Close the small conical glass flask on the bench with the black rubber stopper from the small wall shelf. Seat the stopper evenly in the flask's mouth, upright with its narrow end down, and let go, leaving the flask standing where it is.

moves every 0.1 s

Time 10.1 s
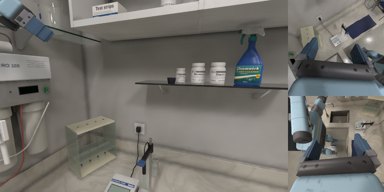C511 R566469279417553516518498598094e653529250 L424469365562562548550516415094e353527315

L500500500500500500472
L508502504500498501500
L520504510501495503500
L532507515501492504500
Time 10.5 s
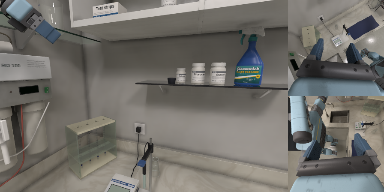C511 R566469279417553516518497598094e654529250 L430471368558564551554518418066e356526317

L540510518501490505500
L544512519501489505500
L545513518501490504500
L545514518501491503500
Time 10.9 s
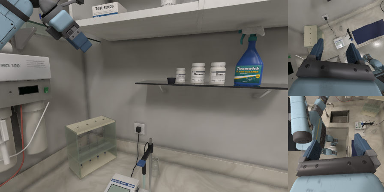C511 R566469279417553516518498598094e653529250 L449476377544567560565523427066e366522325

L546515518500491503500
L546515518500491502500
L546515518500492501500e530491516
L546515518499493500500e531492515
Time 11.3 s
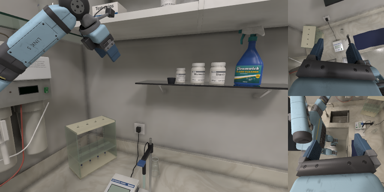C511 R566469279417553516518498598094e653529250 L469483385534568565573524436066e379518333

L545514519499494499500
L545514520499495498500
L545515520498496498500
L546515521497497497500
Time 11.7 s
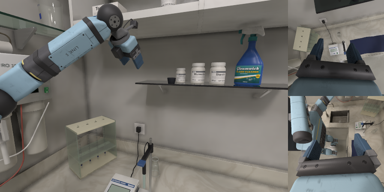C511 R566469279417553516518498598094e653529250 L490490394531569565578520441066e395516340

L545514522497497496500
L544513524497497496500
L544512526496498495500
L542511527496500494500
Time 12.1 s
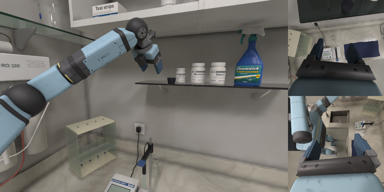C511 R566469279417553516518497598094e653529250 L510495405533571562581511443066e413516345

L540510529495500493500
L535508528495500494500
L529505525496501495500
L521502521498501496500
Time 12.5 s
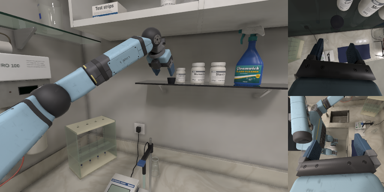C511 R566469279417553516518498598094e653529250 L524499417540573556581501442066e431517347

L514501515
L507500509
hold
L499499501
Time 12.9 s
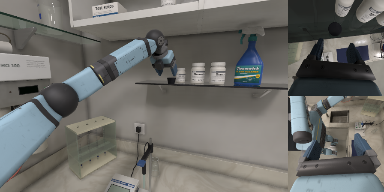C511 R566469279417553516518498598094e653529250 L527499420540572556581500442066e437516346

hold
hold
L503502506
L508504515
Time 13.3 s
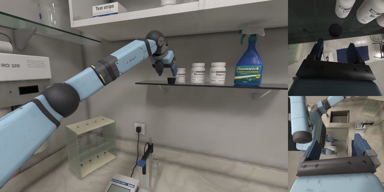C511 R566469279417553516518497598094e653529250 L528499422541572556581500442066e438516346

L513507521
L514508524500500500492
L513509522
L510508517
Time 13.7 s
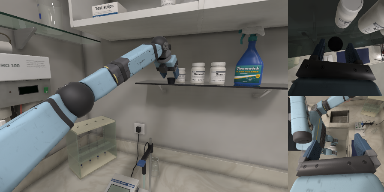C511 R566469279417553516518498598094e653529250 L534503432541572556581500442058e449516344

L507507512
L505505508
L503503504
L501501502
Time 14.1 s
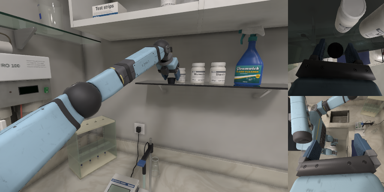C511 R566469279417553516518498598094e653529250 L536505435541572556581500442058e455516343

hold
L500500500500500500460
L500500500500500500460
L500500500500500500460
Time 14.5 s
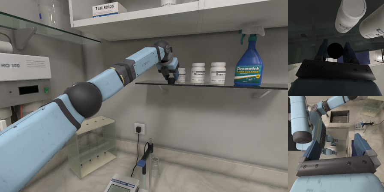C511 R566469279417553516518498598094e653529250 L536505435541572556581500442042e456515343

L500500500500500500460
L500500500500500500490
L499496499500500500490
L498491497500500500490
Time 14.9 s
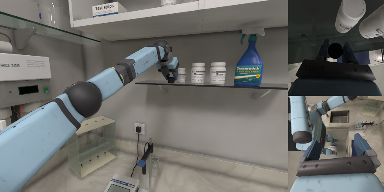C511 R566469279417553516518498598094e653529250 L536504435541572556581500442039e456515343

L493486490500500500490
L487483482
L487487484
hold
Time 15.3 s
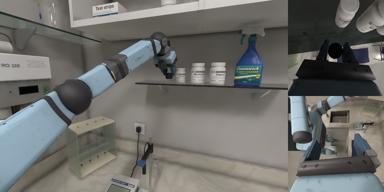C511 R566469279417553516518497598094e654529251 L532498429541572556581500442039e449514344

L500500499
hold
hold
L499499500
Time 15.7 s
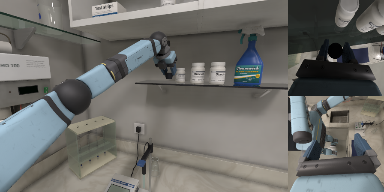C511 R566469279417553516518498598094e653529250 L532499429540572556581500442039e448514344

hold
hold
hold
hold
